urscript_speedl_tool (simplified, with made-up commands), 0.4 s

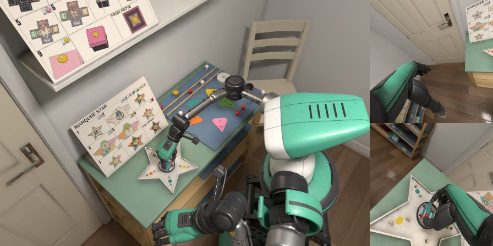R -78 1107 642, 0 100 -1, -65 -1 -76, 26, tips 15 18 124, 15 73 125, 6 45 64, -10 41 58, -22 41 53. L -13 731 225, 0 100 0, 100 0 -7, 96, tips 15 12 123, 21 -106 124, 4 -106 125, -13 -107 122, -28 -104 102. Base. Camera 1158, 0 78 62, 100 0 0

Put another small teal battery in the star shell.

right: speedl(in_tool([-0.001, 0.000, 0.037, -0.04, -0.01, 0.03]), a=5)
right: rq_move(227)
right: set_thumb([0.000, 0.000, 0.000])
right: set_index([0.000, 0.000, 0.000])
right: set_middle([0.000, 0.000, 0.000])
right: set_ring([0.000, 0.000, 0.000])
right: set_little([0.000, 0.000, 0.000])
left: speedl(in_tool([0.000, 0.000, 0.000, 0.00, 0.00, 0.00]), a=5)
left: rq_move(0)
left: set_thumb([0.000, 0.000, 0.000])
left: set_index([0.000, 0.000, 0.000])
left: set_middle([0.000, 0.000, 0.000])
left: set_ring([0.000, 0.000, 0.000])
left: set_little([0.000, 0.000, 0.000])
set_base([0.000, 0.000, 0.000])
